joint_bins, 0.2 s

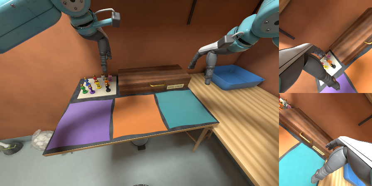R joints 103 64 -58 120 -103 97 -129, 489 -287 228, 0 0 -100, 100 0 0, 96, tips 15 -12 123, 21 106 124, 4 106 125. L joints 117 24 -73 94 71 -98 66, 561 82 261, 0 0 -100, -100 0 0, 96, tips 15 12 123, 21 -106 124, 4 -106 125. Torso joints 227. Base. Head -6 43. Camera 184 -9 426, 73 -8 -68, -11 -99 0

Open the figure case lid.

128 128 128 128 128 128 128 255 128 128 128 128 128 128 128 128 128 128 128 128 128 128 128 128 255 128 128 128 128 128 128 128 128 128 128 132 128 128 128 128
